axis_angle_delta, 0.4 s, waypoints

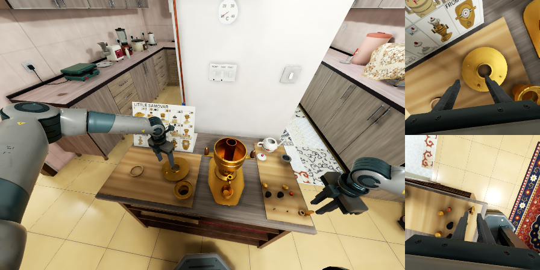R 328 -486 913, 0 0 -100, -100 8 0, 26. L 612 183 873, 0 0 -100, -51 -86 0, 74. Camera 137 -5 1514, 73 -3 -68, -4 -100 0

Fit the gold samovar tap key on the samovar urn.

right position: 0.1 -0.1 -5.8; rotation: -0.20 0.17 -0.96 0.6
left position: 0.0 0.0 0.0
